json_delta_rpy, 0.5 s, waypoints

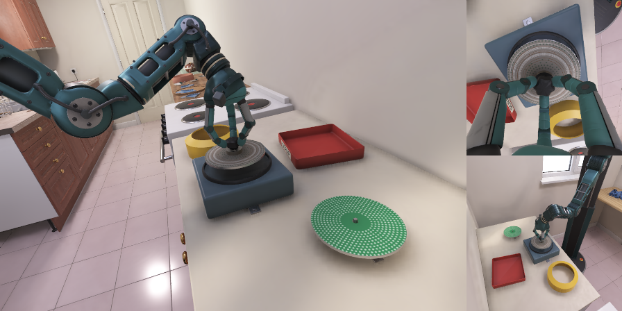R 497 -245 1032, -1 0 -100, 7 100 0, 30, tips 0 -23 152, 20 12 153, -20 11 152. Base. Camera 39 -554 1263, 74 51 -45, 50 -85 -15

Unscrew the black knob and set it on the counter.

{"arm": {"position": {"x": -0.1, "y": -0.2, "z": 0.0}, "rotation": {"roll": -0.2, "pitch": -0.1, "yaw": 52.0}, "grip": 0.10, "thumb": {"thumb_x": 0.0, "thumb_y": 4.2, "thumb_z": -1.1}, "index": {"index_x": -5.1, "index_y": -3.1, "index_z": -2.1}, "middle": {"middle_x": 5.0, "middle_y": -3.0, "middle_z": -2.0}}, "base": {"forward": -0.1, "left": 0.0, "turn_left": 0.0}}
